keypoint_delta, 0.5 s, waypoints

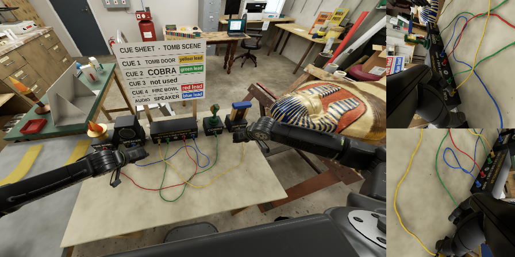R 250 551 385, 42 81 41, -91 40 14, 24, tips 12 14 105, 12 65 105, 6 36 63, -8 34 55, -18 33 50. L -248 552 292, -27 87 41, -88 -4 -48, 25, tips 12 -13 104, 13 -65 105, 5 -36 62, -8 -33 55, -18 -32 50. Base. Camera 682, 0 76 65, 100 0 0

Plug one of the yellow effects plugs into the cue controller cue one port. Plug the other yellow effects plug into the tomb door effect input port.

done
